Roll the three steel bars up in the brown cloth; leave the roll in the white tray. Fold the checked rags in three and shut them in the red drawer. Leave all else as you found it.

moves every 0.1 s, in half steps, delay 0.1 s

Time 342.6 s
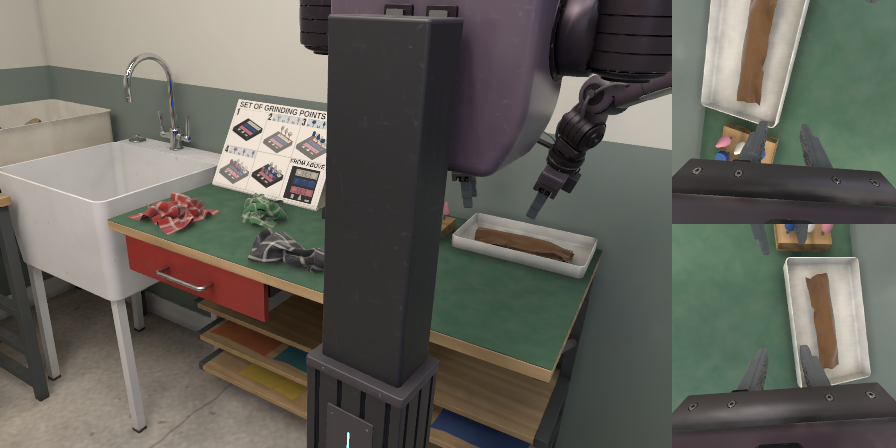C523 R610604528484591537555477580039e658508448 L580608553522596515464522409041e502507560

R453454441495500518500e513486458 L434470466490482512500e490494503
R452456439495500518500e511486459 L436470465490482512500e475482499
R455456440495500518500e509490455 L433470464488482512500e470480499
R453456441495500518500 L433468464490482512500
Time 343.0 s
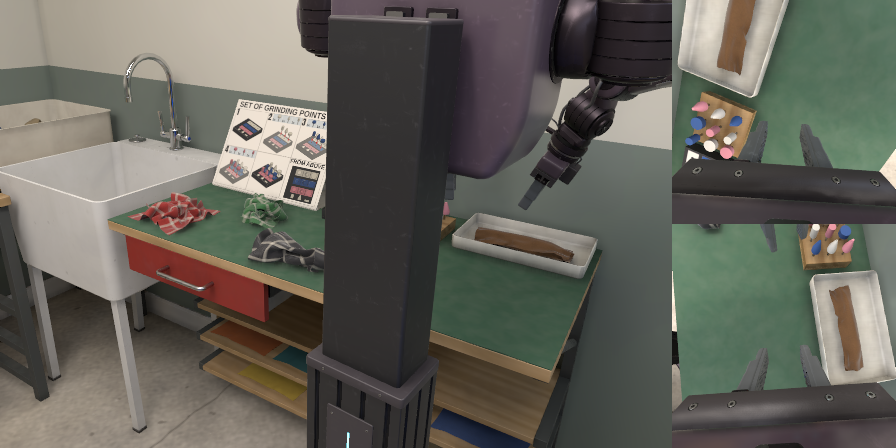C523 R599593514470589534558488581039e662505434 L564601545510599508477510403041e492503560

R453458441495498518500 L436470465490484512500
R458460447496498515500 L442472468490486512500
R464464455497500513500 L450478471491488509500
R475476468498500510500 L465484479495490507500e487486497
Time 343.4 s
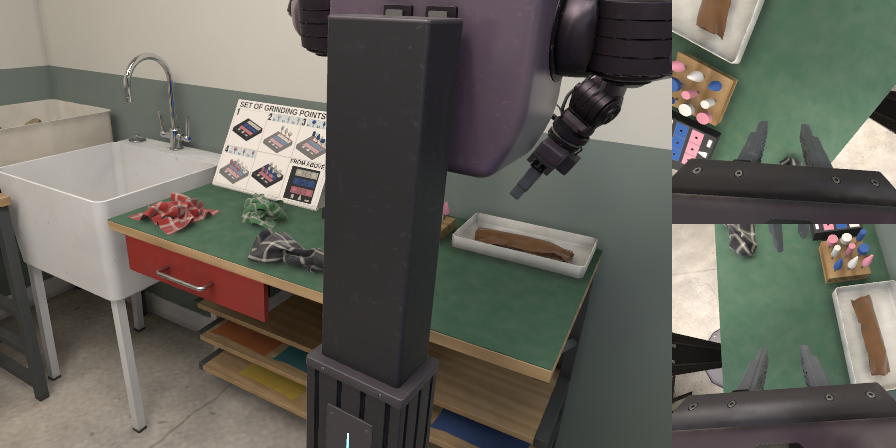C523 R590585503461586532558496581039e663504427 L552595539503600502486503401041e486501559

R483484479499500507500 L478488486496494504500e498482496
R492492488 L490494494
hold
hold
